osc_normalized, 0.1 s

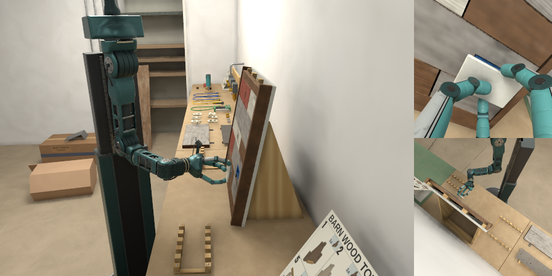R 350 298 1050, 49 85 -17, 87 -50 1, 38, tips 0 4 143, 33 19 156, -35 20 156. Base. Camera 1298 -307 1589, -82 46 -34, 49 87 -2

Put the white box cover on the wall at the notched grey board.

[0.023, 0.029, -0.004, 0.000, 0.020, 0.014, 0.69, 0.000, 0.000, 0.000, 0.000, 0.000, 0.000, 0.000, 0.000, 0.000, 0.000, 0.000, 0.000]
